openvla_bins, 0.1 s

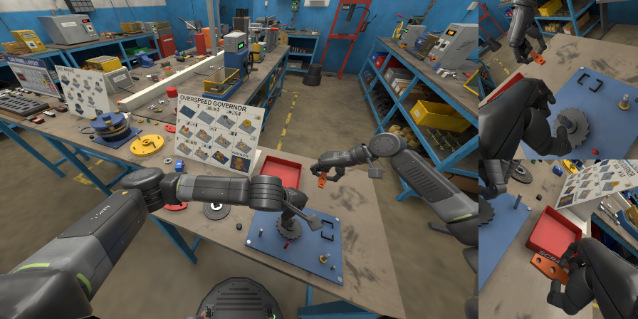R 319 71 613, 1 70 72, -88 -34 34, 10, tips 18 29 107, 18 64 108, 6 45 63, -10 43 56, -22 42 51. L 173 182 500, 16 80 58, -72 50 -48, 26, tips 16 -19 106, 16 -76 107, 6 -44 74, -10 -40 66, -21 -39 60. Base. Head 0 45. Camera 577, 0 -70 -71

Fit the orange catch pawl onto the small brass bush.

128 144 112 127 106 107 0 128 128 128 128 128 128 128 128 128 128 128 128 128 128 128 128 128 128 128 128 128 69 128 128 128 128 128 128 128 128 128 128 128 128 128 128 128 128 128 128 128 128
